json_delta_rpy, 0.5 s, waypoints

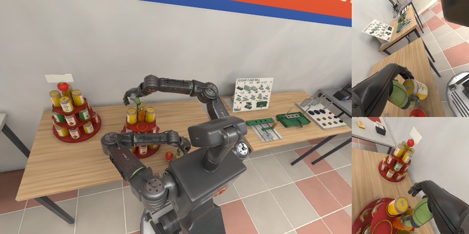R 515 126 328, 0 0 -100, 89 45 0, 63, tips 15 7 124, 24 86 126, 6 86 125, -10 41 66, -22 39 59. L 250 -95 93, 0 0 -100, -7 100 0, 45, tips 15 -14 125, 24 -73 125, 6 -75 125, -10 -42 58, -22 -42 52. Base. Camera -124 352 972, 53 -46 -71, -50 -85 17

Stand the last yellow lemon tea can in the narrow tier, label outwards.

{"right": {"position": {"x": -6.7, "y": -122.0, "z": 5.0}, "rotation": {"roll": 0.4, "pitch": -0.4, "yaw": 11.7}, "grip": 0.67, "thumb": {"thumb_x": 0.1, "thumb_y": 0.1, "thumb_z": 0.0}, "index": {"index_x": 0.0, "index_y": 0.5, "index_z": 0.0}, "middle": {"middle_x": 0.0, "middle_y": 0.4, "middle_z": 0.0}, "little": {"little_x": 0.2, "little_y": 0.2, "little_z": 0.2}}, "left": {"position": {"x": 38.8, "y": 73.7, "z": 116.5}, "rotation": {"roll": 0.1, "pitch": 0.4, "yaw": -6.0}, "grip": 0.31, "thumb": {"thumb_x": 0.4, "thumb_y": -7.2, "thumb_z": -0.8}, "index": {"index_x": -0.7, "index_y": 3.2, "index_z": -0.5}, "middle": {"middle_x": -0.1, "middle_y": 3.5, "middle_z": -0.8}, "ring": {"ring_x": -0.1, "ring_y": 0.5, "ring_z": 0.7}, "little": {"little_x": 0.6, "little_y": 0.8, "little_z": 0.7}}, "base": {"forward": 0.0, "left": 0.1, "turn_left": 0.0}}
